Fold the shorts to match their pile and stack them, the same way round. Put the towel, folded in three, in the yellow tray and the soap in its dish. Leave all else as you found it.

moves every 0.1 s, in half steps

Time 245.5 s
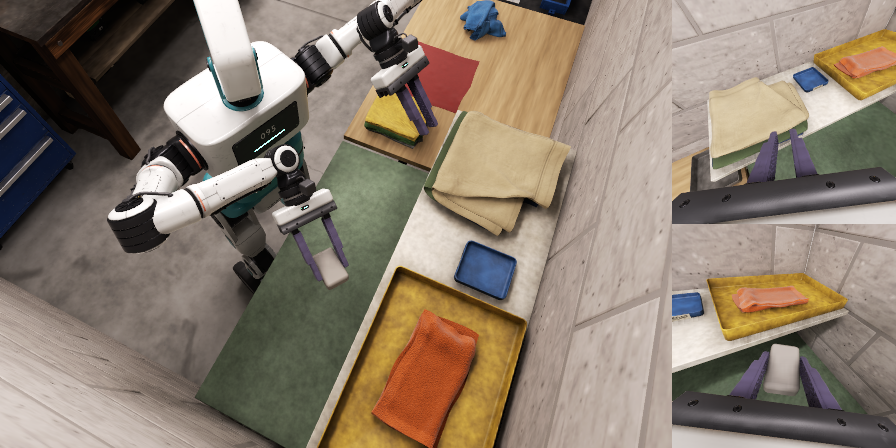C564 R497723328541559430414500449055e410670331 L553700407551571451430500428022e544681505

R560458527501474498500
R565462526500474500500
R567464525500474500500
R569466526499474497500
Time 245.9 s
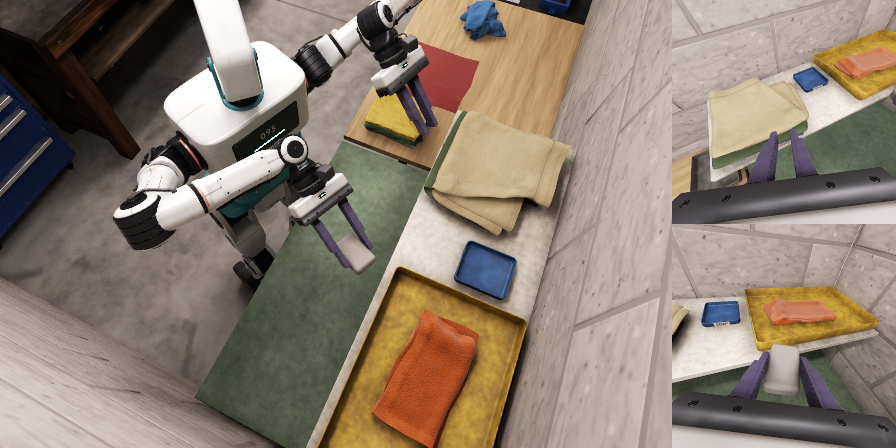C564 R512715334554559440426500433055e413669332 L553700407551571451430500428022e544681505

R572468525499476497500
R573472523500478500500
R572478520500478500500
R569482515501480498500
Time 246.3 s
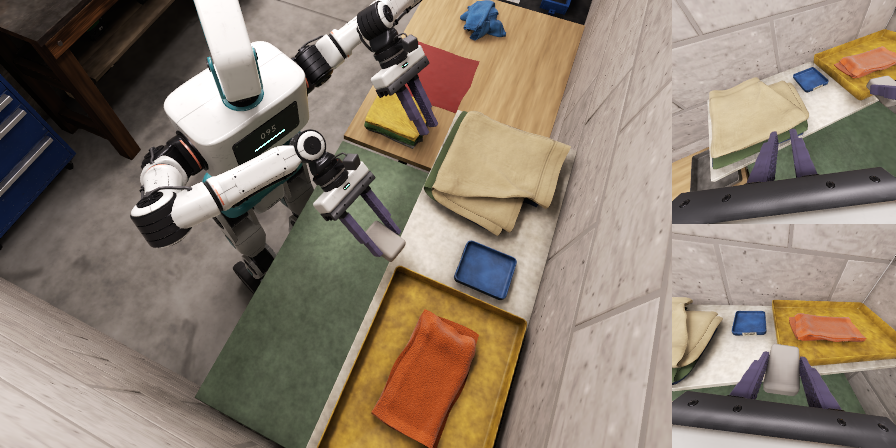C564 R528709339563559450438500422055e420670334 L553700407551571451430500428022e544681505

R567488510501484498500
R563494508498486499500
R562498506498486499500
R562502501501488498500
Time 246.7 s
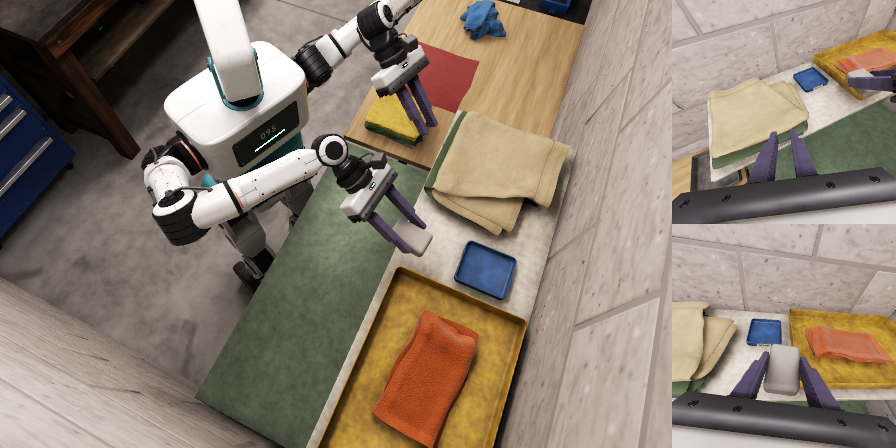C564 R542708340568559457447500415055e428673336 L553700407551571451430500428022e544681505

R561504499501490498500
R559506498499490497500
R558506495498490499500
R556508495500492500500
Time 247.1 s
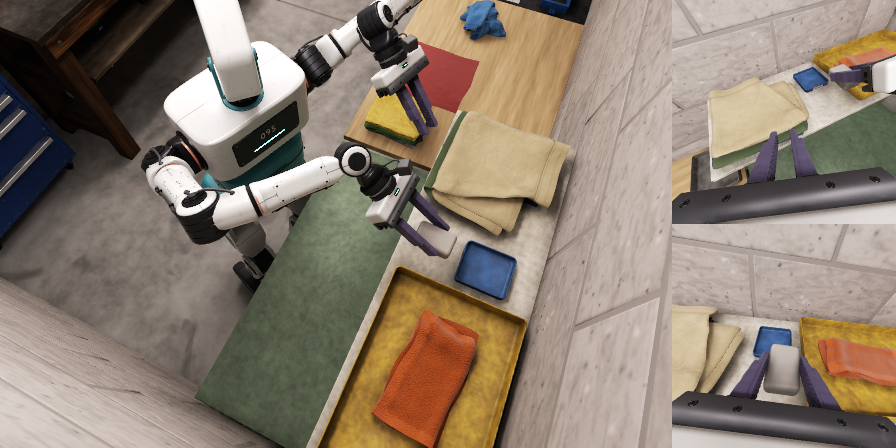C564 R555710339571559462453500412055e436677339 L553700407551571451430500428022e544681505

R552508493501494498500
R549508492499496497500
R545508490500496500500
R543510489
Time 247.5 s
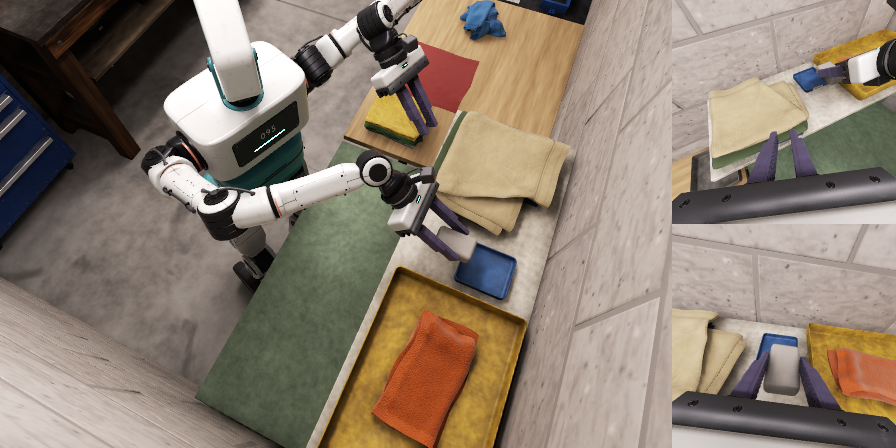C564 R566712337572559465456500410055e444682343 L553700407551571451430500428022e544681505

R541514489
R539516490499498497500
R537518489
R536522486
